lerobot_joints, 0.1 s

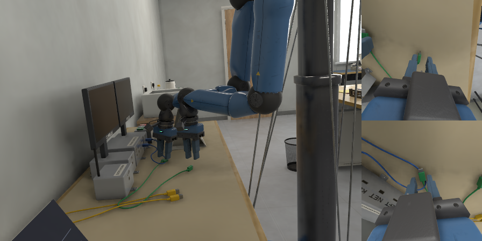R joints -17 1 90 -5 -83 140, 456 -120 35, 15 -4 -99, -83 54 -15, 29. L joints -44 0 95 -1 -97 -79, 336 -25 56, 0 3 -100, -84 54 2, 26. Torso joints 746. Base. Camera 309 1036 411, 5 -98 -20, -100 -4 -9
{"right_j1.pos": -16.9, "right_j2.pos": 0.6, "right_j3.pos": 90.4, "right_j4.pos": -4.7, "right_j5.pos": -83.5, "right_j6.pos": 140.2, "right_grip.pos": 30, "left_j1.pos": -44.1, "left_j2.pos": -0.1, "left_j3.pos": 95.3, "left_j4.pos": -1.4, "left_j5.pos": -96.5, "left_j6.pos": -78.7, "left_grip.pos": 27, "t1.pos": 745.8, "forward.pos": 0.0, "left.pos": 0.0, "turn_left.pos": 0.0}

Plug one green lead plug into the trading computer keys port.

{"right_j1.pos": -18.1, "right_j2.pos": 0.2, "right_j3.pos": 87.9, "right_j4.pos": -5.9, "right_j5.pos": -78.9, "right_j6.pos": 142.2, "right_grip.pos": 30, "left_j1.pos": -44.1, "left_j2.pos": 0.0, "left_j3.pos": 95.2, "left_j4.pos": -1.4, "left_j5.pos": -96.5, "left_j6.pos": -78.7, "left_grip.pos": 27, "t1.pos": 745.8, "forward.pos": -0.2, "left.pos": 0.0, "turn_left.pos": 0.0}
